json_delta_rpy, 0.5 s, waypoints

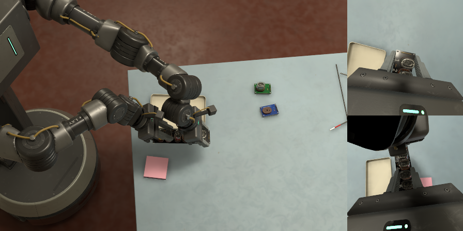R 662 142 148, 57 31 -76, 53 -85 6, 28. L 761 207 111, 37 22 -90, 52 -85 1, 49. Camera 1062 -454 1783, -23 36 -90, 86 51 -1

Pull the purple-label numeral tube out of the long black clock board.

{"right": {"position": {"x": 0.7, "y": -2.8, "z": 2.9}, "rotation": {"roll": 2.0, "pitch": 0.7, "yaw": 0.0}, "grip": 0.00}, "left": {"position": {"x": 1.1, "y": -2.4, "z": 0.3}, "rotation": {"roll": 0.5, "pitch": -0.3, "yaw": 0.1}, "grip": 0.36}}
